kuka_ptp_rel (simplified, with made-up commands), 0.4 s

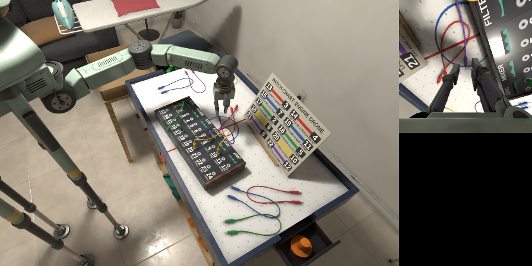R joints 9 95 87 66 90 97 60, 716 -412 842, 4 5 -100, -72 70 1, 26. Torso joints 604. Base. Camera 54 -855 1660, 47 41 -78, 66 -75 0

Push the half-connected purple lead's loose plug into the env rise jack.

PTP_REL {A1 -0.17, A2 -0.86, A3 0.63, A4 0.44, A5 0.49, A6 -0.91, A7 -0.24}
